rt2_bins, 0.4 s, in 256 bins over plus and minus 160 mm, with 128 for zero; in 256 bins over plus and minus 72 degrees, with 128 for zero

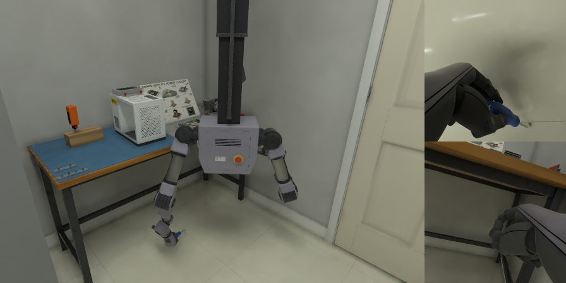R 417 -141 553, 13 60 -79, 75 46 47, 0, tips 33 78 95, 26 110 121, 5 40 64, -11 38 58, -27 36 55. L 128 339 85, 87 -27 -41, 44 5 90, 18, tips 15 -28 124, 22 -59 126, 5 -63 125, -12 -43 56, -28 -40 51. Base. Camera -1236 22 1353, 92 4 -38, 5 -100 1

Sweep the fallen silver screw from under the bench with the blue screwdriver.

0 128 128 128 128 128 128 255 128 128 128 128 128 128 128 128 128 128 128 128 128 128 128 145 146 126 133 126 117 246 128 128 128 128 128 128 128 128 128 128 128 128 128 128 128 128 128 128
